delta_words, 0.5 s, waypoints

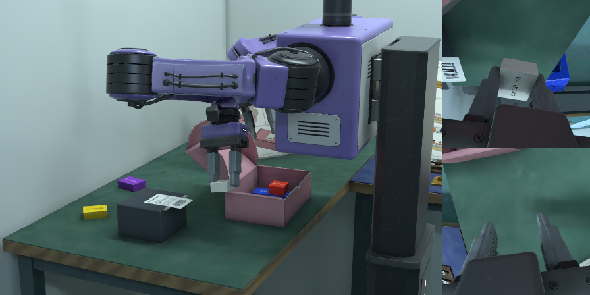R 107 501 1888, 23 94 -25, -90 30 32, 51. L 2 508 1499, -2 90 -44, 89 -19 -42, 39. Base. Camera 632, 0 28 96, 100 1 0

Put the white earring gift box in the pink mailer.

R right 0 tipaway 0 L right 63 up 2 away 49 tipaway 7 ccw 2 tipleft 5 close 4 B500500500
